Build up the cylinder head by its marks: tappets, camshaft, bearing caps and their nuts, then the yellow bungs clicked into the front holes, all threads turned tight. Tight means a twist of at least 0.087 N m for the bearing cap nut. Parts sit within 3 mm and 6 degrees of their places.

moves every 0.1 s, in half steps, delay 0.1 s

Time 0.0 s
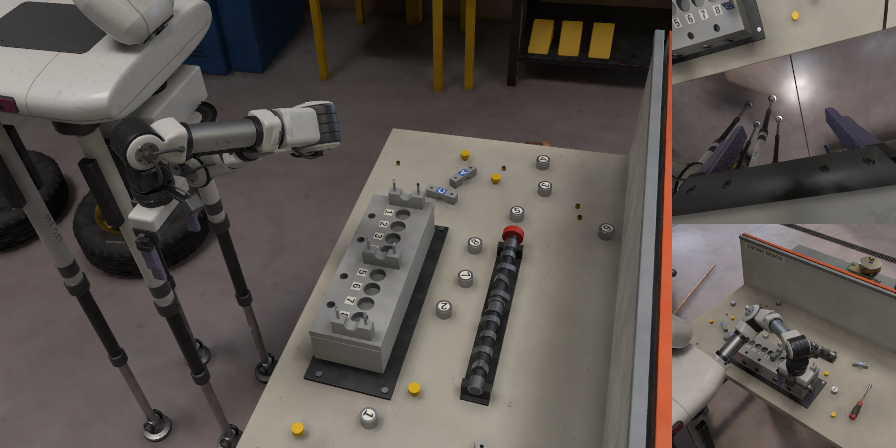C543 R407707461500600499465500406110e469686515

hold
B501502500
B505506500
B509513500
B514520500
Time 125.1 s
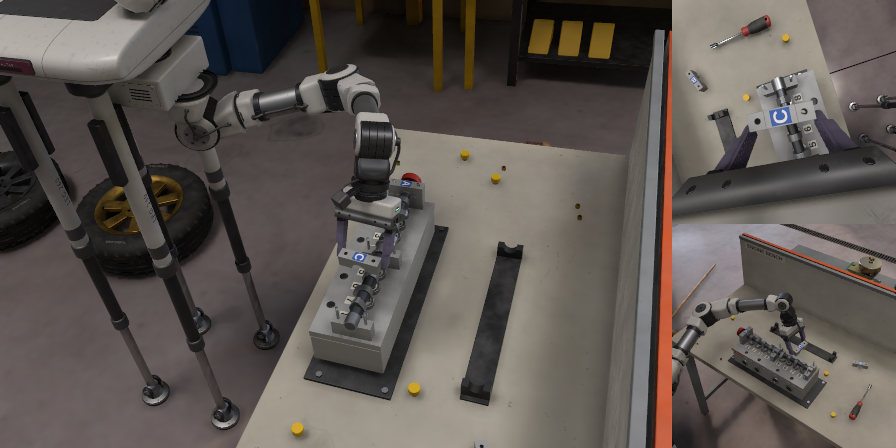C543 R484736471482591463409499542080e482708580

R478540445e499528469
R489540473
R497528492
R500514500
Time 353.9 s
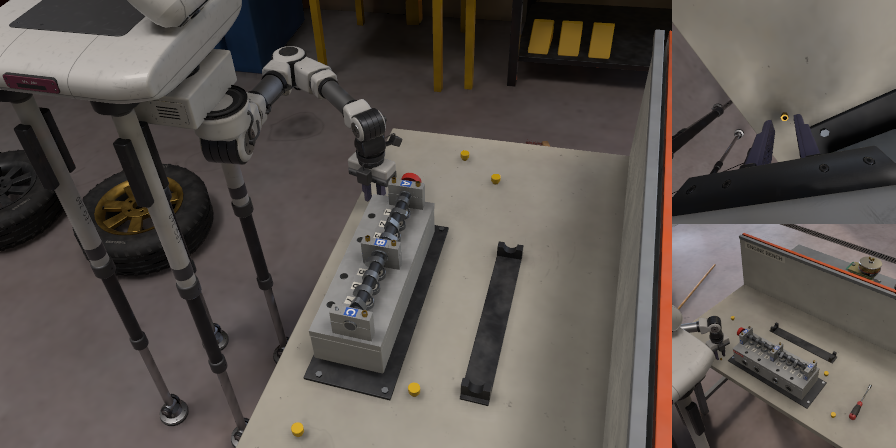C543 R494791579500600500585500447028e445733655

R500522500
R500514500
R500504500
hold
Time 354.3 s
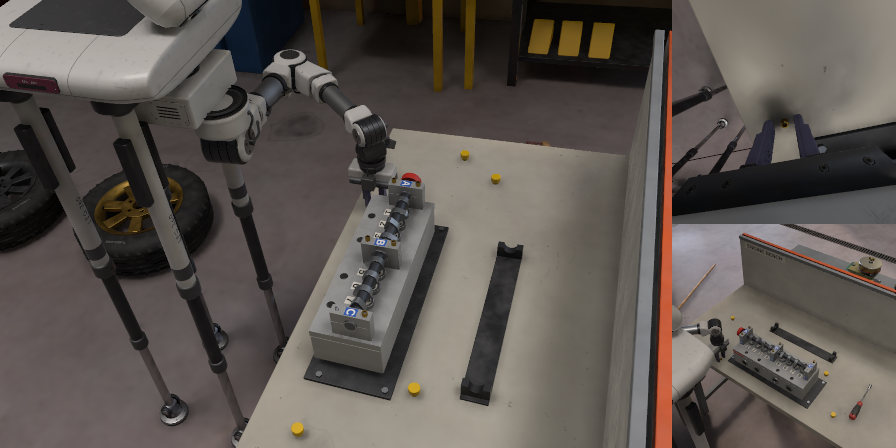C543 R494795579500600500593500464028e444735655

hold
R500500500500500500472
hold
hold
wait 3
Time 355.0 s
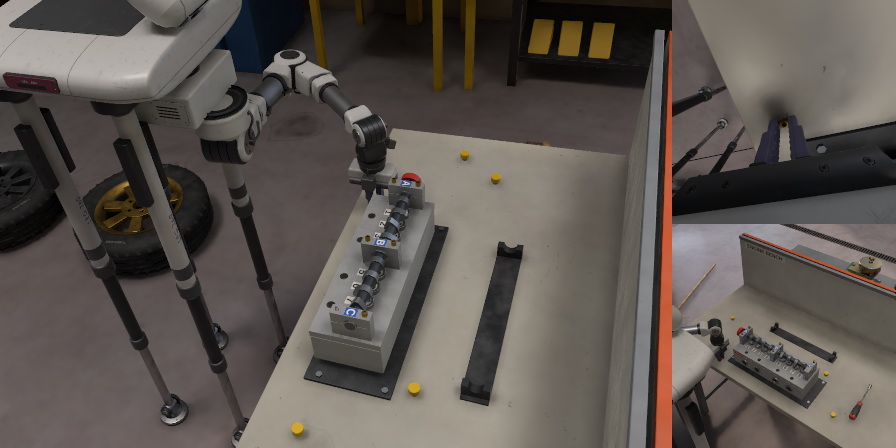C543 R494795579500600500593500463010e445735655

hold
hold
R500490500
R500474500
R500448500
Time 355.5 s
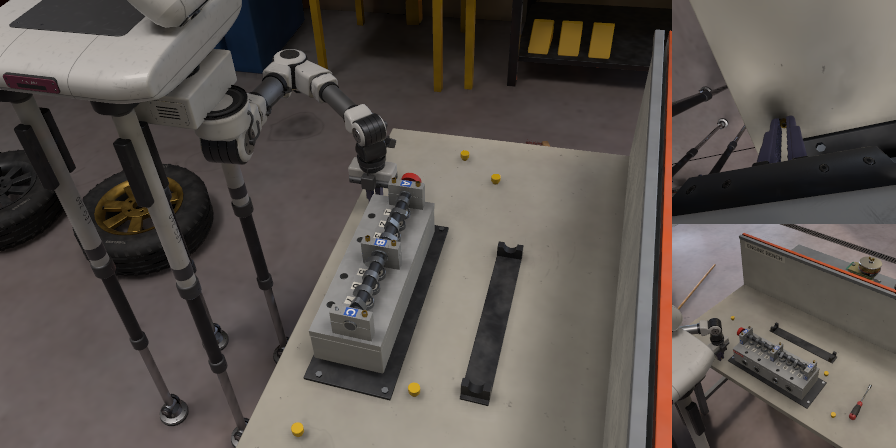C543 R494794579500600500593500463009e445735655

R500422500e504466499
R498406489500488500500
R496402472501464502500
R490408449501448502500
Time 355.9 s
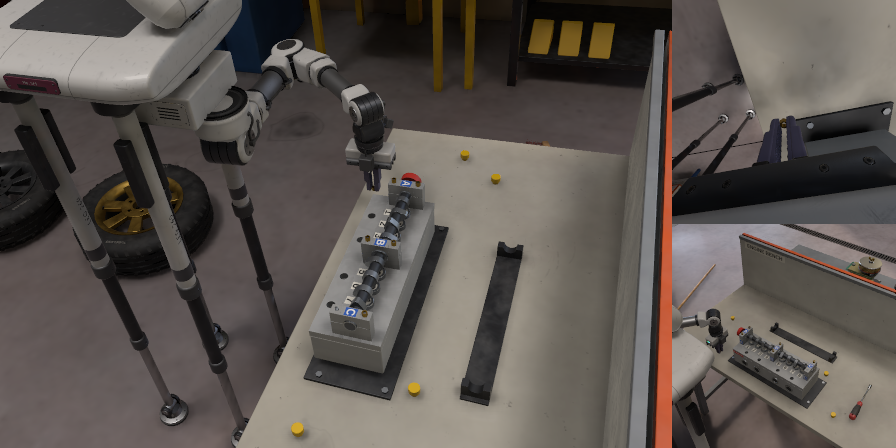C543 R493777577500600500595500470009e446728655

R485420428500444500500
R483436413500442500500
R480450402500442500500
R479460396500444500500
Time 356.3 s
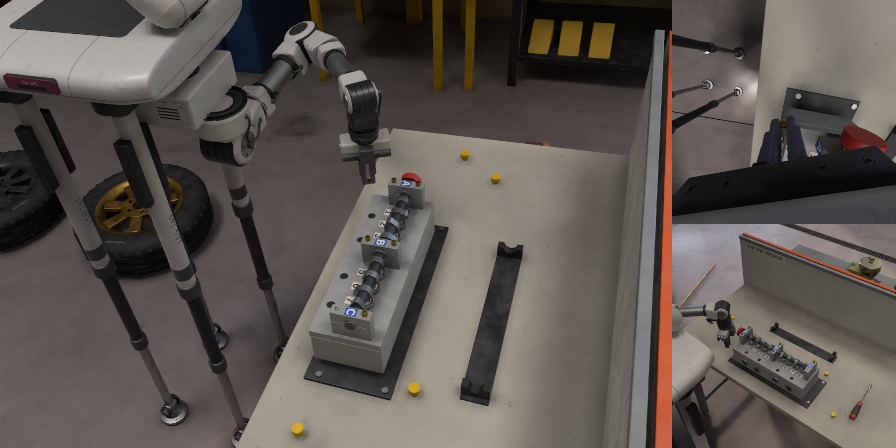C543 R491762564500600500600500506009e458713648

R479464394498444501500
R480466395498442501500
R480468395500442500500e566452408
R479468396500442500500e568476404
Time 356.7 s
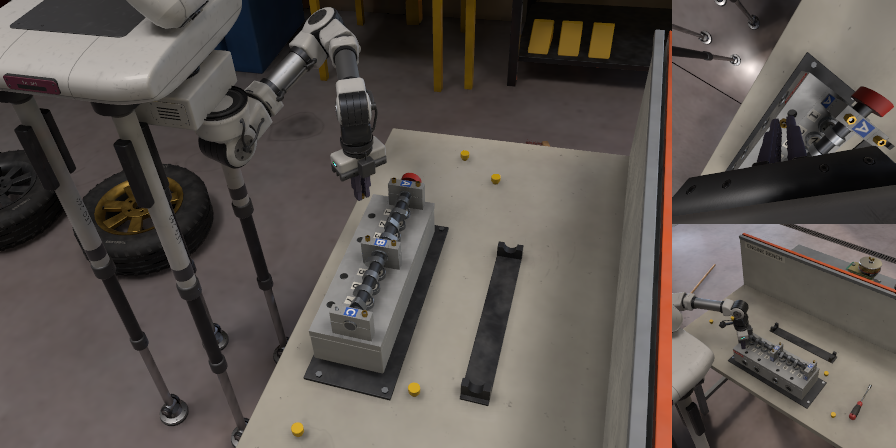C543 R487754541500600500589500546009e473698631

R479468396500442500500e566492398
R480470395499442498500e560500392
R479474394499442498500e551498386
R478480392500442500500e545502383
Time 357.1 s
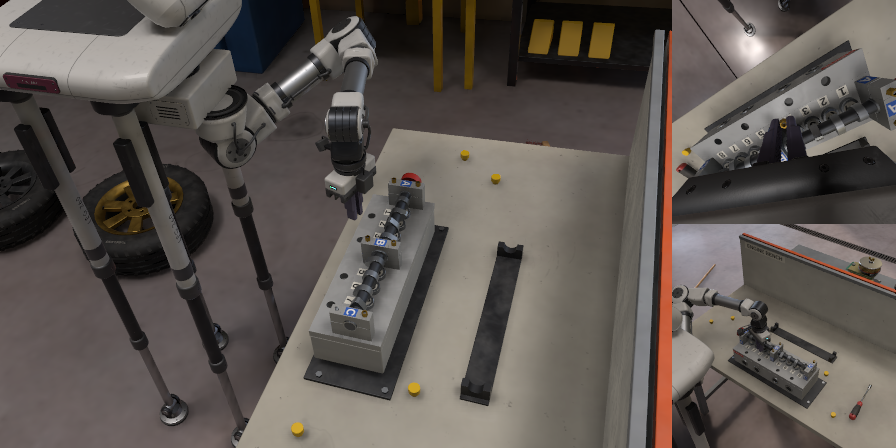C543 R482746516500600500558500582009e488694609

R478486392500444500500e532496382
R478490392500444500500e525502382
R477494390499442498500e513496386
R477496390499442498500e505500386
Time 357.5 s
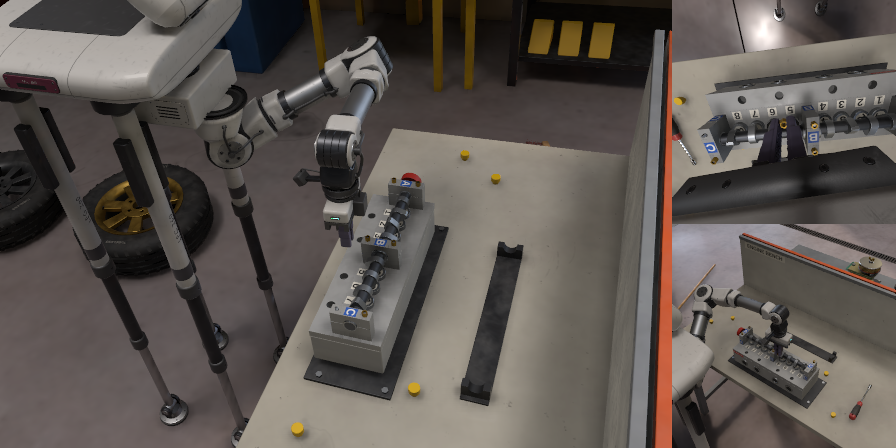C543 R478743495499600501524499597009e496694584

R478496392499442498500e499506387
R478498392499444498500e488498392
R479500394499446498500e477488397
R484506415499454498500
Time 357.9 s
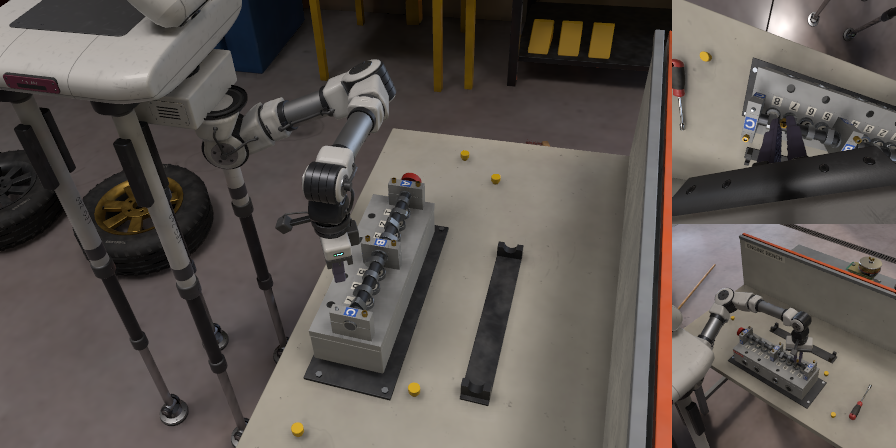C543 R473743469500600501477499597009e496694559

R491522451500470500500
R498528482498484501500
R501522497
R500512500
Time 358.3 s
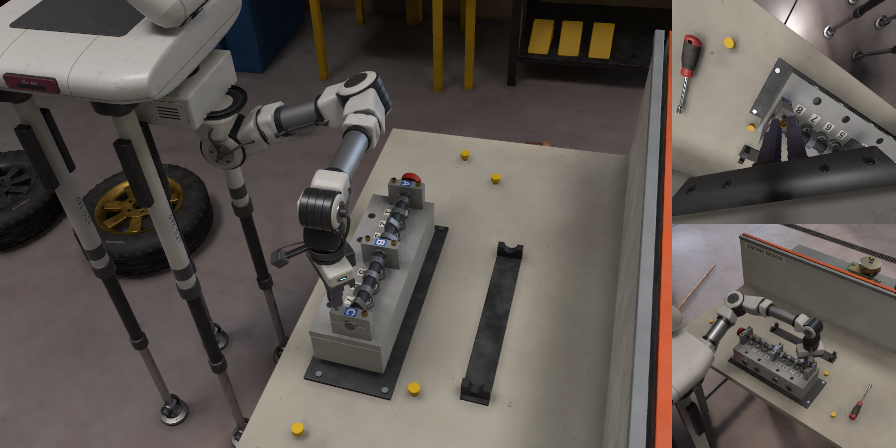C543 R471747459499600500458500591009e494694547

R500504500
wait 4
R500502500
R501504502
R501508502
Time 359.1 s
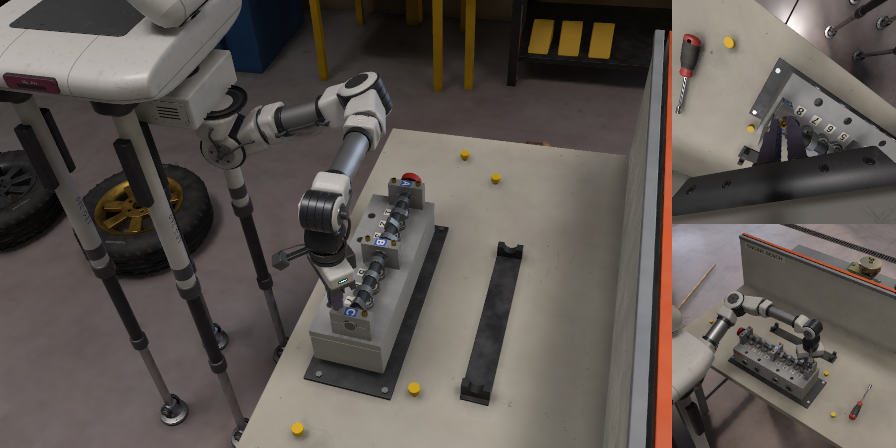C543 R471748459499600500459500591009e494694547

R501508502
R500508500
R502508499
R500506500
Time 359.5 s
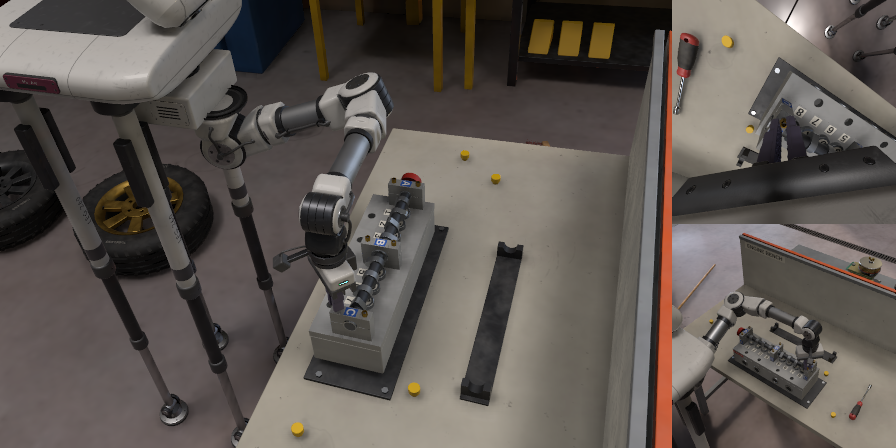C543 R471749460499600500459500591009e494695548

R500504500
hold
hold
R500504500500544500500
R500504500500588500500
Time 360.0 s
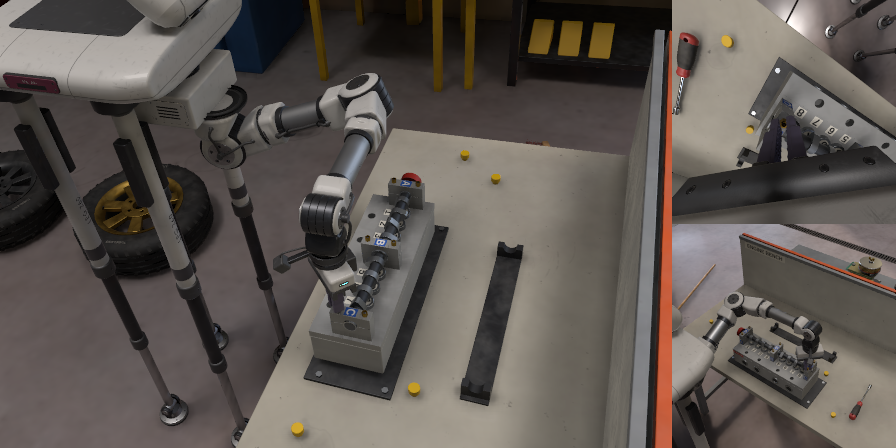C543 R471750459500600500462500592009e494695548

R500504500500606500500
R500504500500608500500
R500504500500610500500
R501504502500610500500
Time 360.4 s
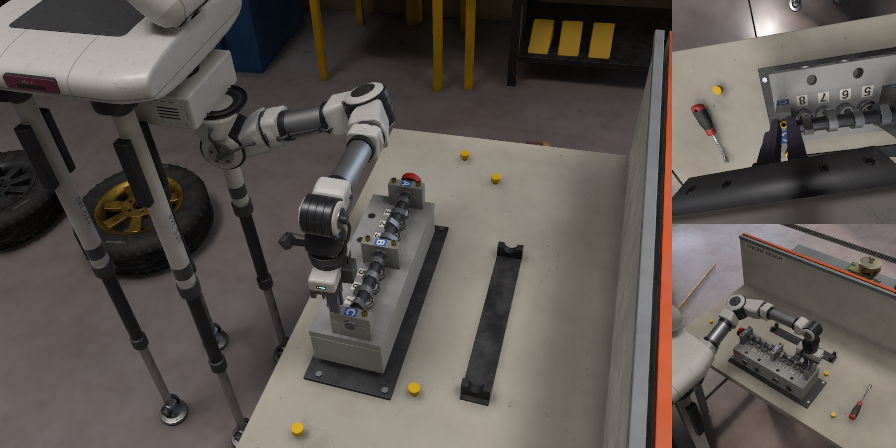C543 R471750459500600500537500593009e496700547

R501504502501608502500
R501504502501608502500e507534493
R501504502501610502500
R501504502499610503500
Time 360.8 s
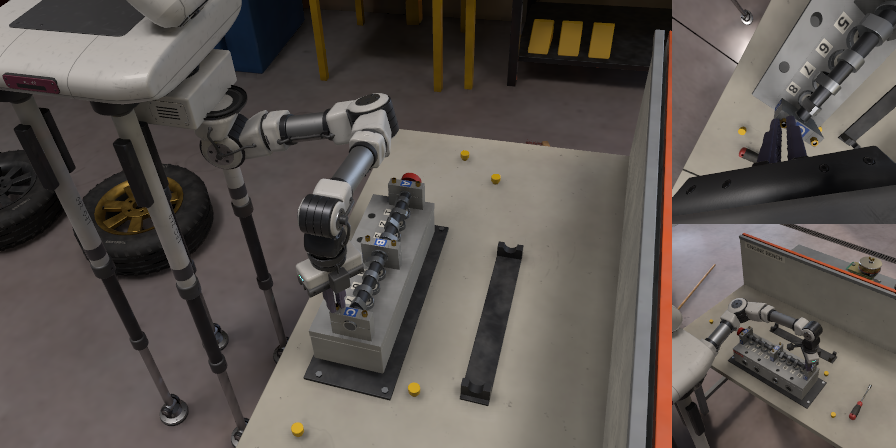C543 R471750459500600500592500539009e497705545

R501504502501610502500e501496504
R503504501500608500500
R503504501500608500500
R503504501500610500500
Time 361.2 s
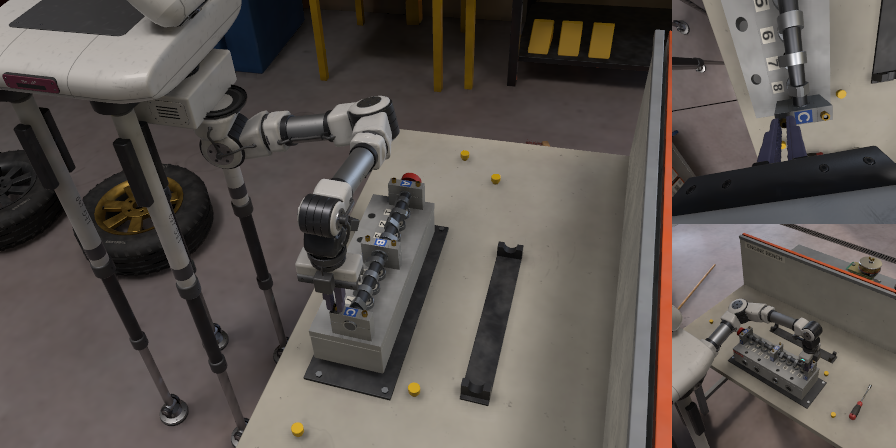C543 R471750459500600500592500461009e497707545

R503504501500610500500e498492501
R503504501501608502500
R503504501501608502500
R503504501500610500500e502508499
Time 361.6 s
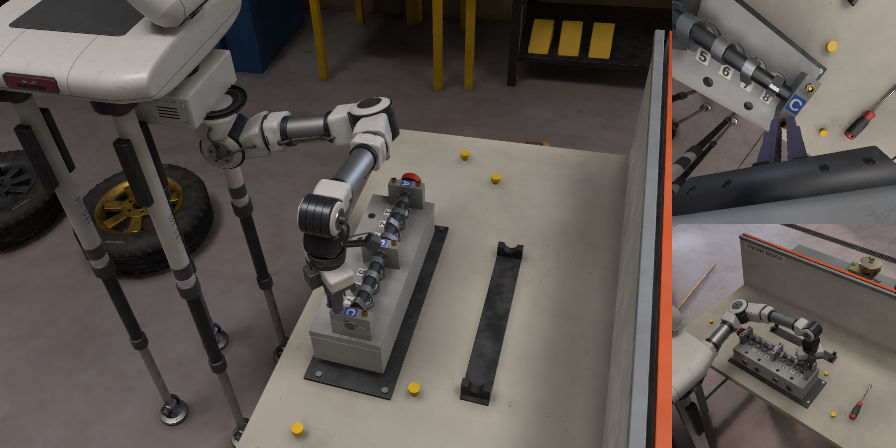C543 R471750459500600500536500407009e497708545

R504504499500610500500e499486506
R504504499500608500500
R504504499500608500500
R504504499500610500500e502510499
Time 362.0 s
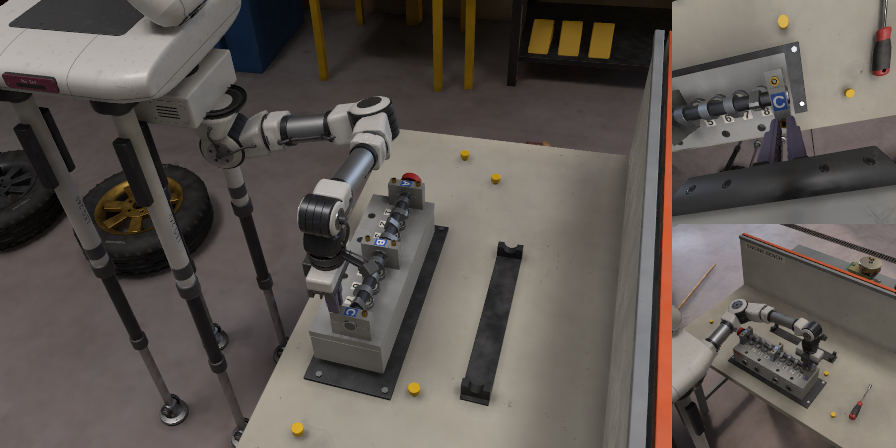C543 R471750459500600500459500409009e497707545

R503504498500610500500e498488504
R503504498500608500500
R503504498498608501500
R502504499498602501510
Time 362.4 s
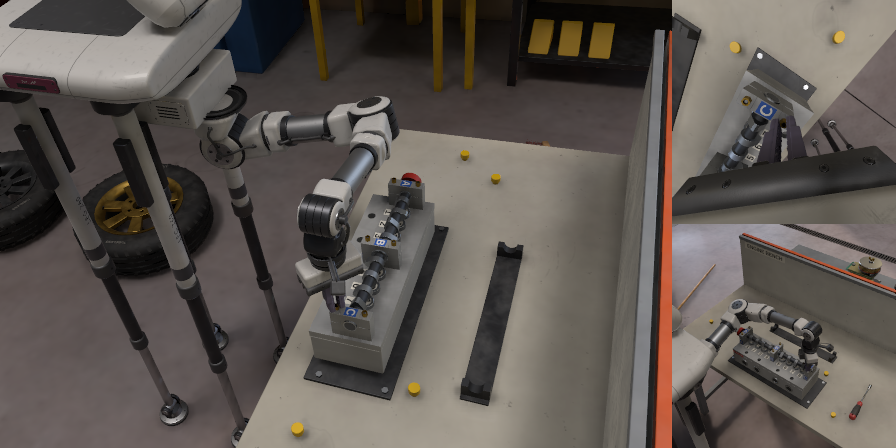C543 R471750460500600500406500466009e497707545

R502504499500566500508
hold
R502504499500504500500
hold
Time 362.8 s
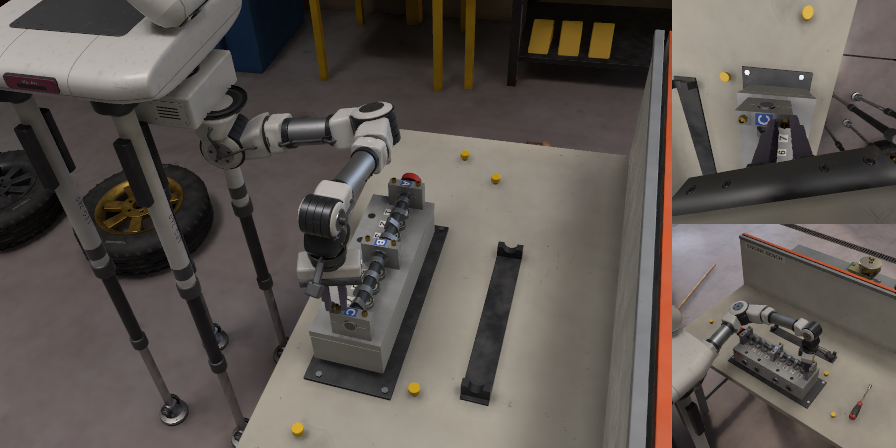C543 R471750459500600500400500504019e498710545

hold
hold
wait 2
R500500500500456500500
R500500500500410500500
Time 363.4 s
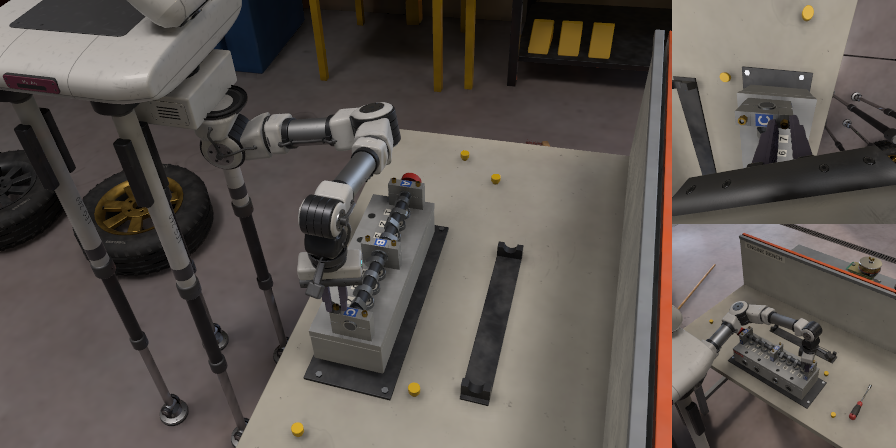C543 R471751459500600500400500504017e498710545

R500500500500392500500
R500500500500392500500
R500498500502392499500
R500500500502392499500
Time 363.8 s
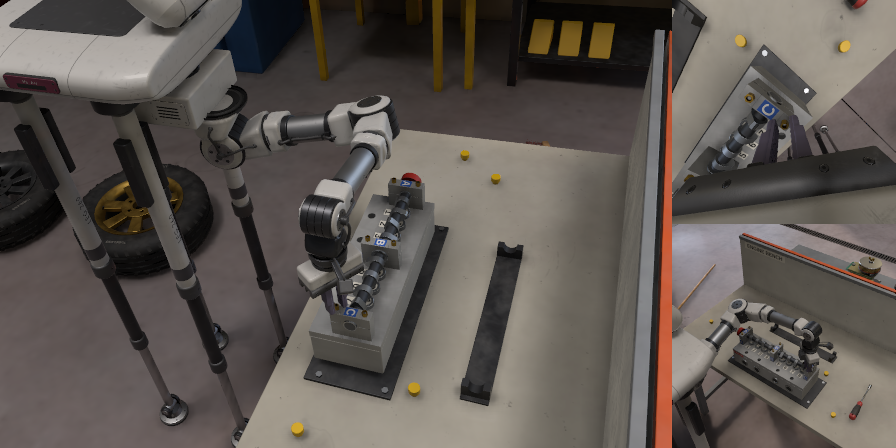C543 R471751459500600500416500446017e497706546

R499498498500390500500
R500500500500390500500
R500498500500392500500
R500500500500392500500
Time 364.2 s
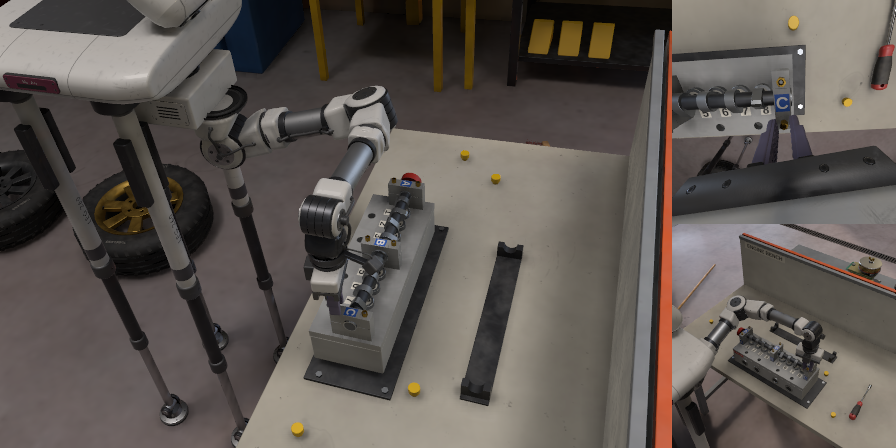C543 R471750459500600500491500400017e496701546

R500500500499390498500
R500500500499390498500e497488502
R500498500502392499500
R500500500500392500500e502504499
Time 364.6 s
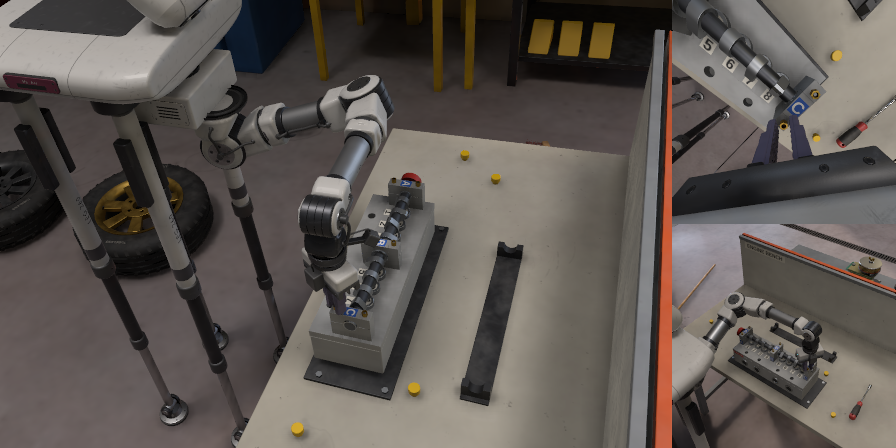C543 R471750459500600500566500425017e495696547

R500500500500392500500e504512499
R500500500500390500500
R500500500502390499500e498494501
R500498500500392500500e500500500
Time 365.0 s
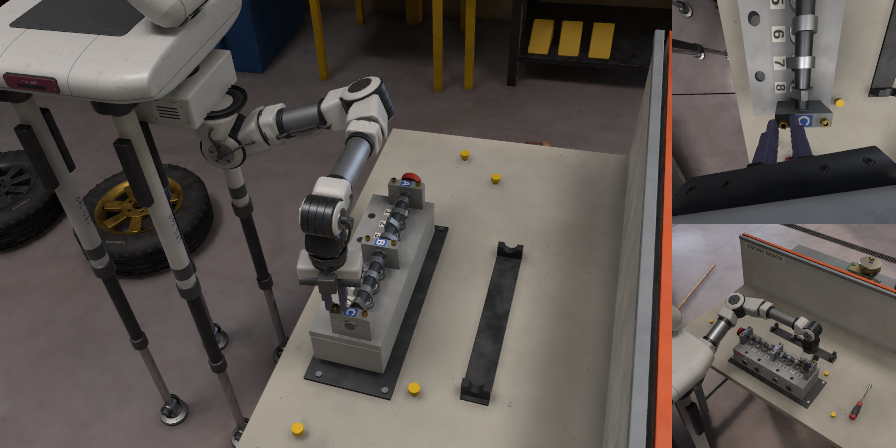C543 R471750459500600500600500495017e495696547

R500500500500392500500
R500500500500390500500e502504499
R500498500501390497500e502506499
R500500500502392499500e502508499
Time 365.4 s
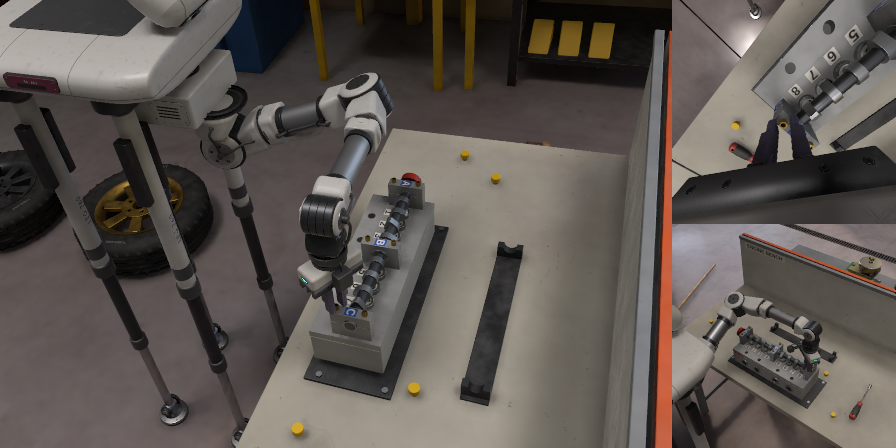C543 R471750459500600500579500561017e495696547

R500500500500392500500e502506499
R500500500500390500500
R500500500502390499500e498494501
R500498500502398499483e502504499
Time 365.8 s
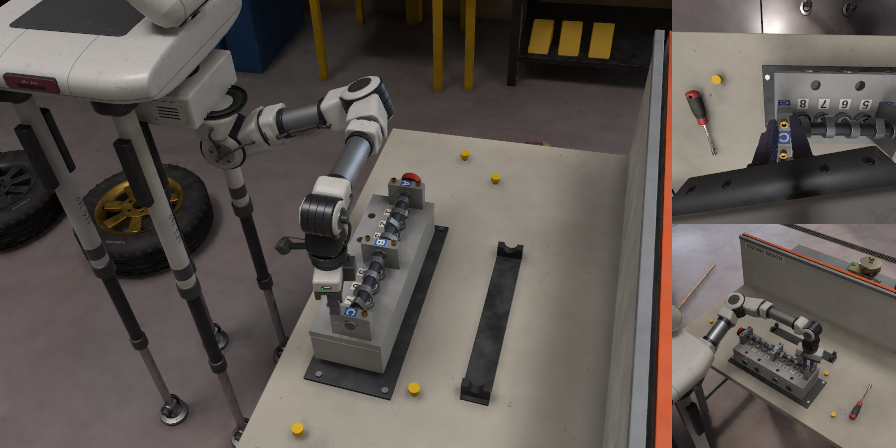C543 R471750459500600500501500600017e495696548

R500500500500436500500
R500500500500484500500
R500500500500542500500
R500500500500586500500
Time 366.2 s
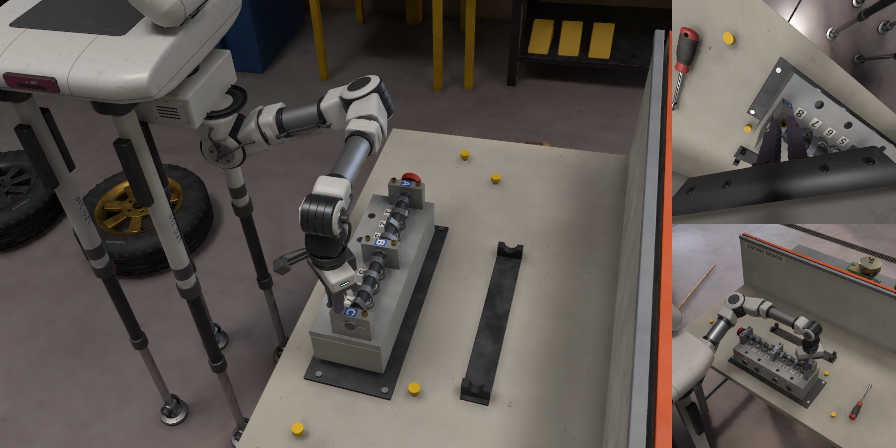C543 R471750459500600500455500589010e495696547

R500500500500608500500
R500500500500610500500
R500500500498610501500e508532494
R500500500498610501500
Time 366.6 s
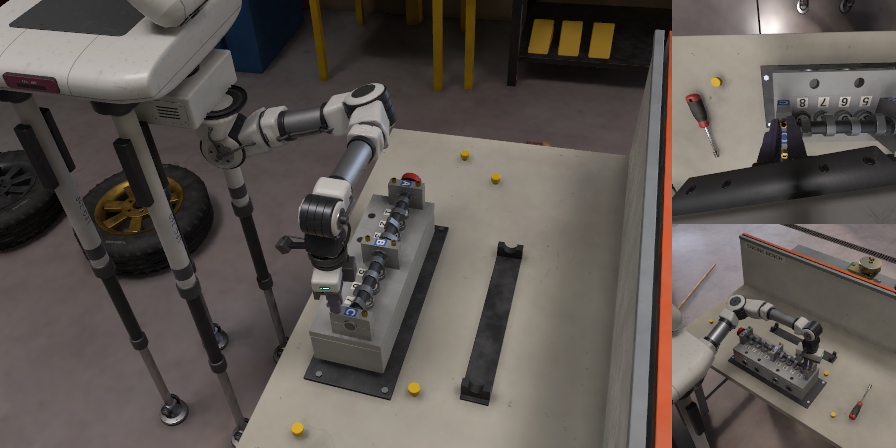C543 R471750459500600500525500597009e496701546

R500500500500610500500
R500500500500610500500
R501500502501610502500
R501500502501610502500e500502500
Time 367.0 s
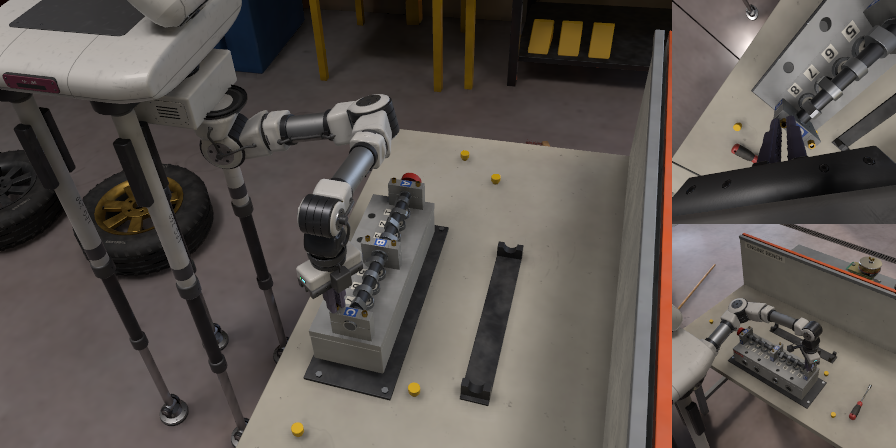C543 R471750459500600500582500557009e497706545

R501500502499610503500
R501500502498610501500
R501500502500610500500e501502502
R501500502500610500500e498484504
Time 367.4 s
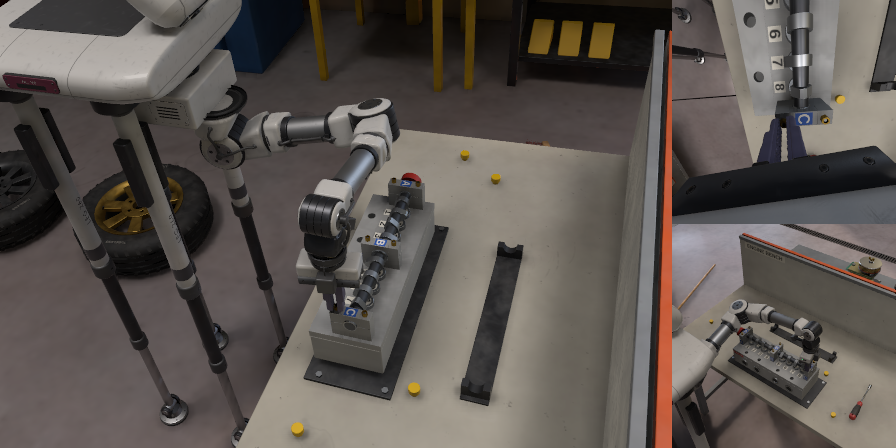C543 R471750459500600500598500479009e498709545

R503500501500610500500
R503500501500610500500
R503500501500610500500e499498498
R503500501500610500500e498486504
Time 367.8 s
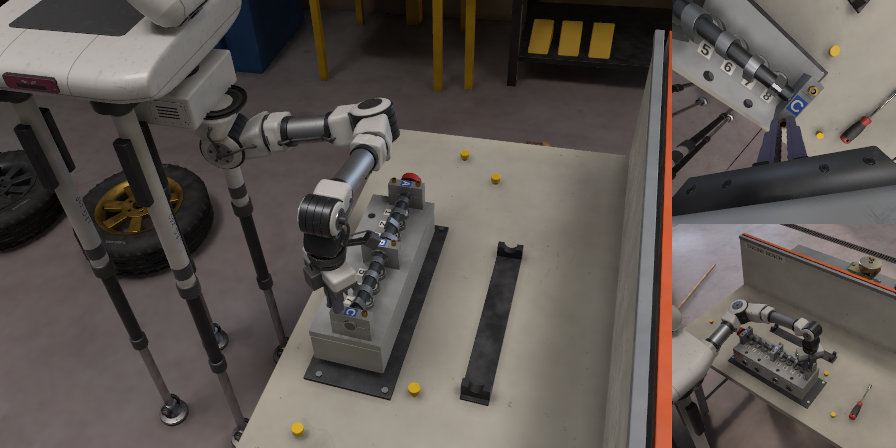C543 R471750459500600500543500410009e498708545

R503500501500610500500
R503500501500610500500
R503500501500610500500e498492501
R503500501500610500500e498486504
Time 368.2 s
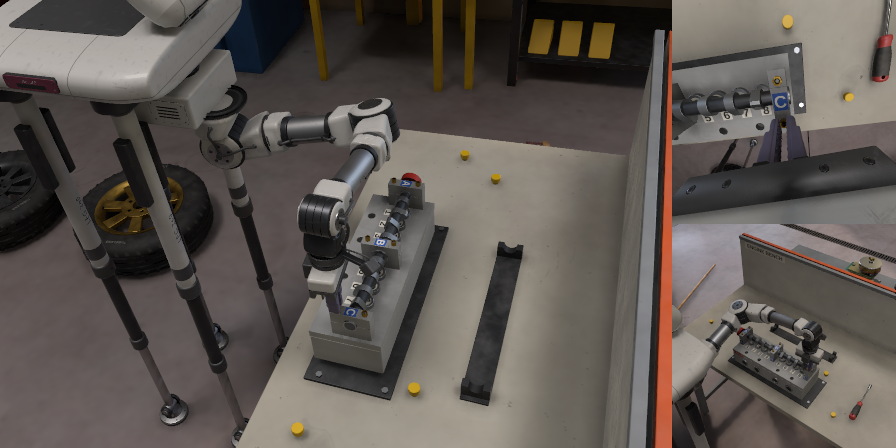C543 R471750459500600500464500407009e498709545

R502502499500610500500
R502502499501610502500
R502502499501610502500
R502502499498604501510
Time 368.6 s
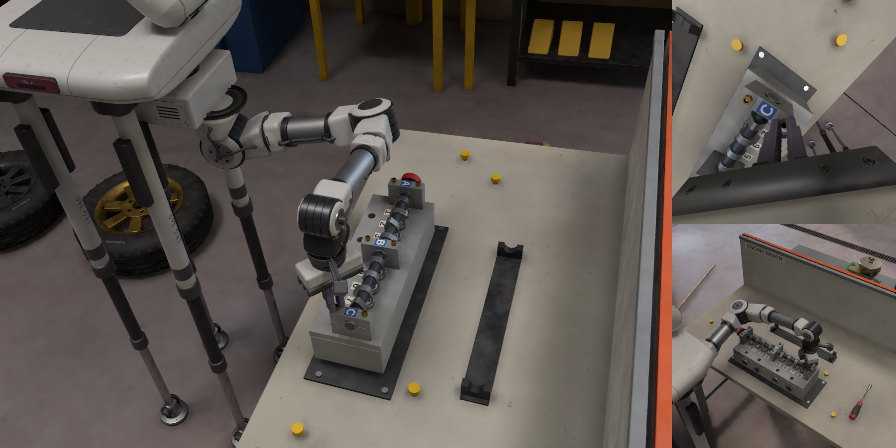C543 R471750460500600500412500453009e498709545

R502502499498566501508
R502502499500524500500
R502502499500504500500
hold
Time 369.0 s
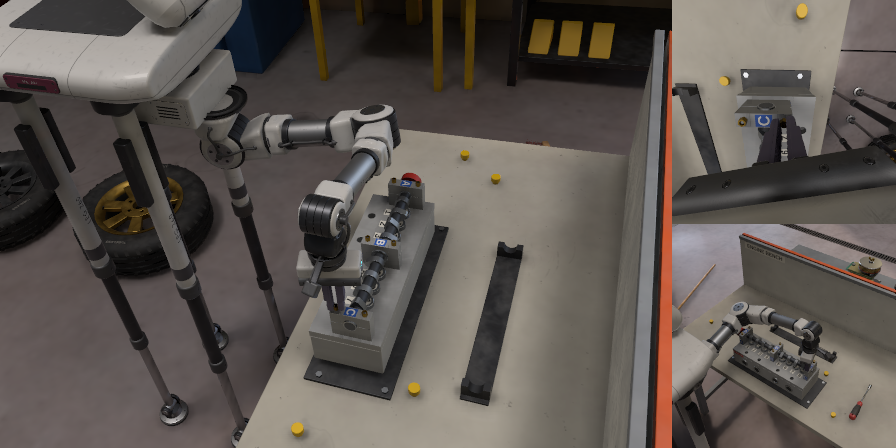C543 R471750460500600500401500511009e498711544

R500500500
hold
hold
hold
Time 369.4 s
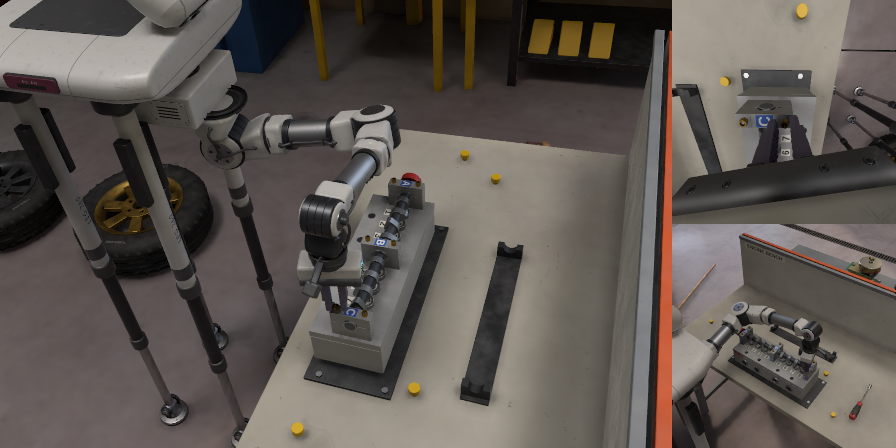C543 R471750459500600500401500511017e498711544

hold
R500500500500454500500
R500500500500410500500
R500500500500392500500
R500500500502392499500
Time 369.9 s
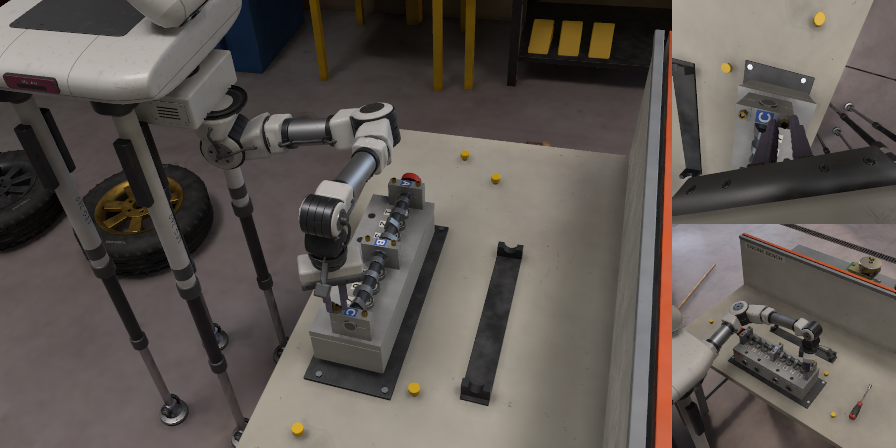C543 R471750459500600500402500479017e498710545

R500500500502392499500
R500498500500392500500
R500500500500390500500
R500500500500390500500
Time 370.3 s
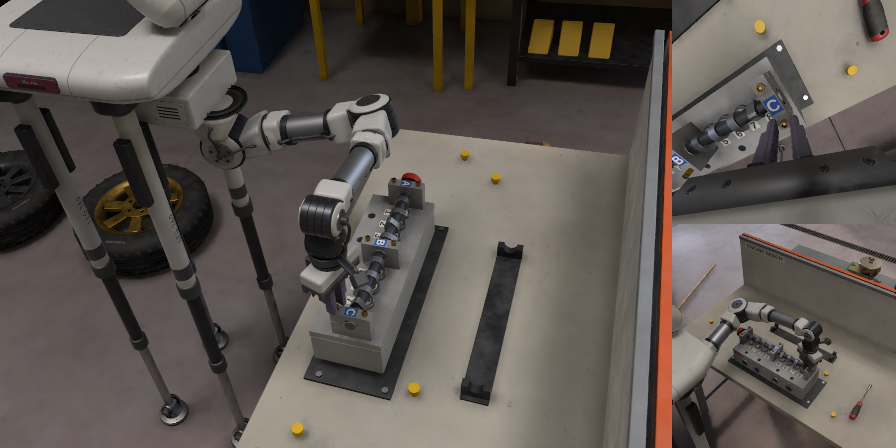C543 R471750459500600500447500415017e497705546

R500500500502392499500
R500500500502392499500
R500500500499390498500
R500500500499390498500
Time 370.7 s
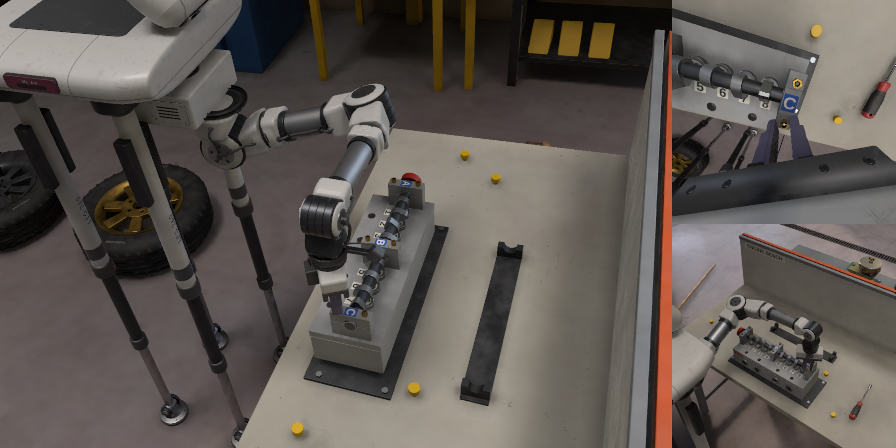C543 R471750459500600501514501401017e496700547

R500500500500392500500e497488502
R500500500500392500500e500500500
R500500500500390500500
R500500500500390500500e502504499
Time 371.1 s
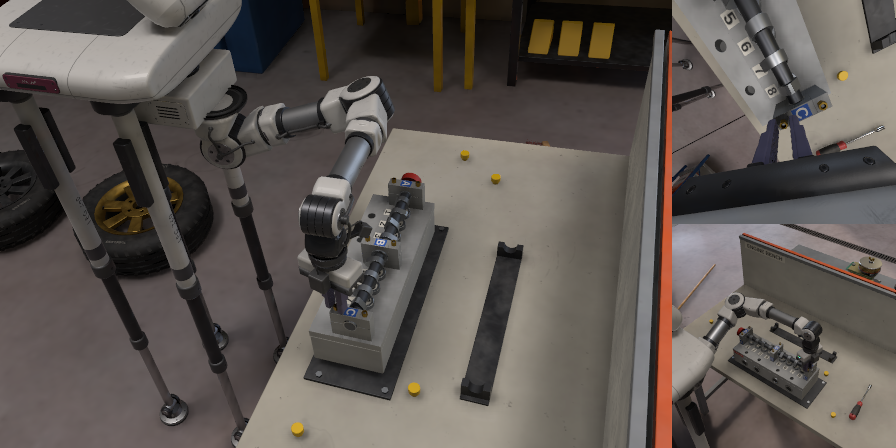C543 R471750459500600500581500442017e495697547

R500498500500392500500e502506499
R500500500502392499500e499498498
R500500500502390499500e500500500
R500500500500390500500e500498500
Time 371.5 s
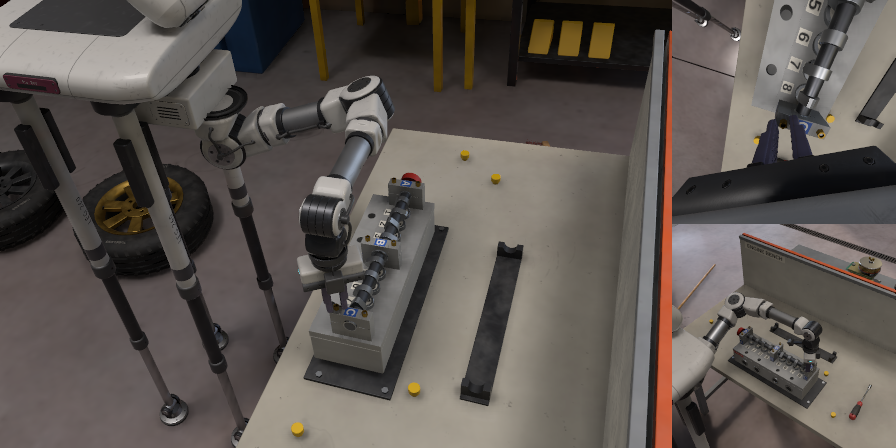C543 R471750459500600500596500528017e495696547

R500500500500392500500e498494501
R500500500501392497500e500502500
R500500500501392497500
R500500500500390500500e500500500
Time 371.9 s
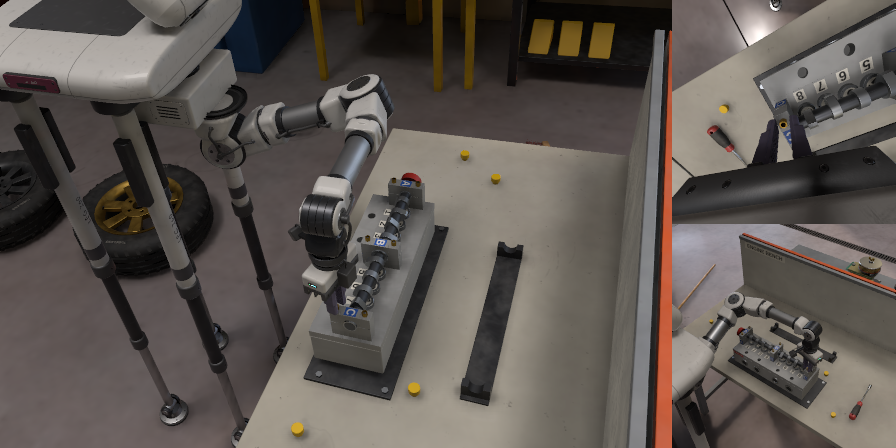C543 R471750459500600500546500589017e495696547

R500498500500390500500e503506501
R500500500500398500483
R500502500500436500500
R500500500500484500500
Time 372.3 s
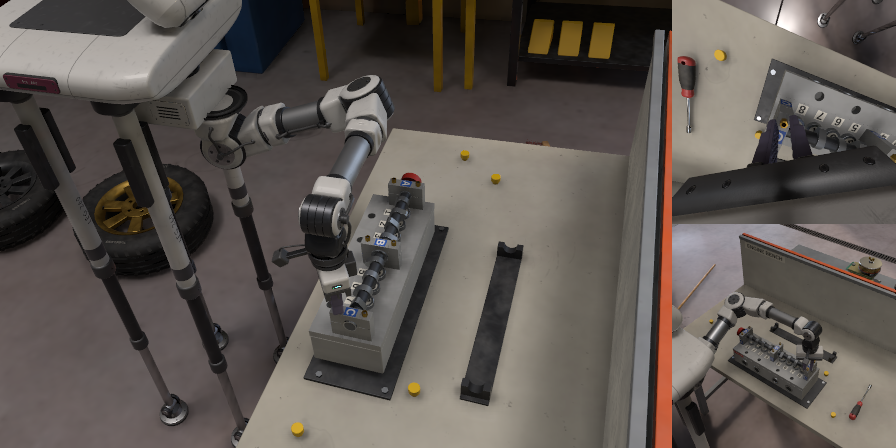C543 R471750459500600500470500595017e494696548

R500500500500542500500
R500500500500586500500
R500500500500606500500
R500500500500608500500
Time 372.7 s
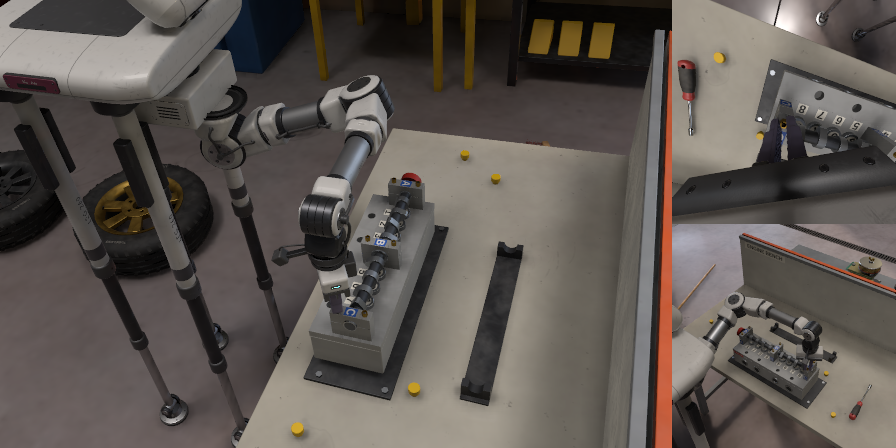C543 R471750459500600500491500600009e495697547

R500500500500608500500
R500500500500608500500e508532494
R500500500498610501500
R500500500499610503500
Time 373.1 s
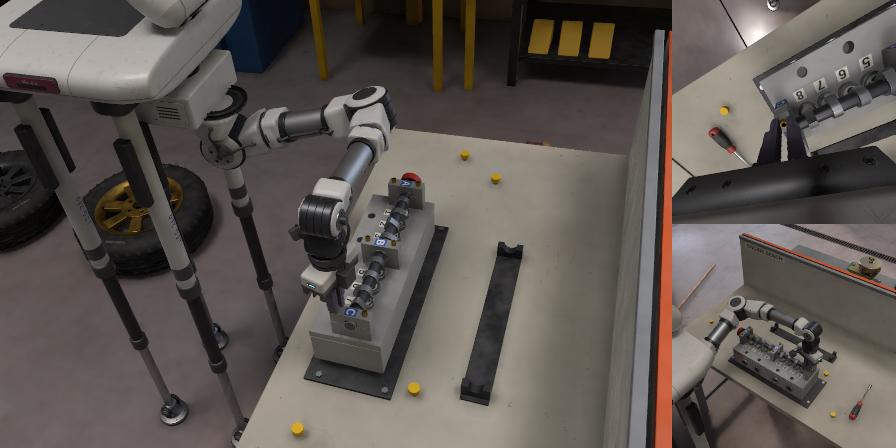C543 R471750459500600500557500582009e496703546

R500500500501608502500
R501500502500608500500
R501500502498608501500e500498500
R501500502498608501500
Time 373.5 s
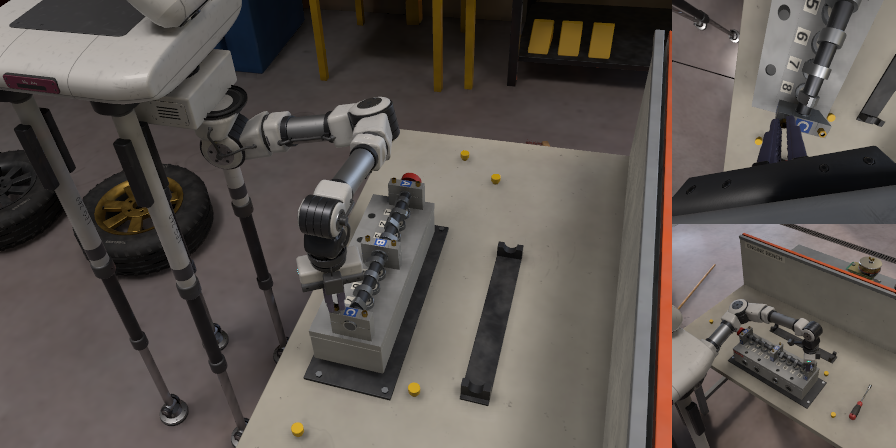C543 R471750459500600500600500506009e497708545

R503500501500610500500
R503500501501610502500
R503500501501608502500e498486504
R503500501500608500500
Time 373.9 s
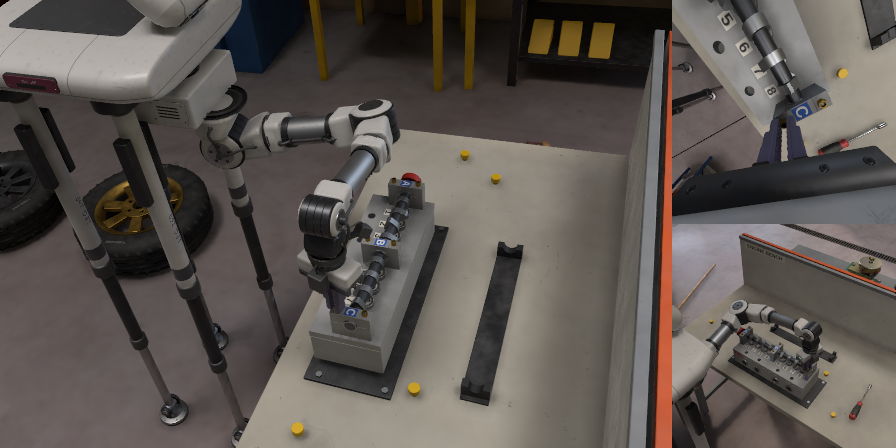C543 R471750459500600500579500439009e498709545

R503500501500608500500
R503500501500608500500e501506497
R503500501500608500500e498486504
R503500501500608500500
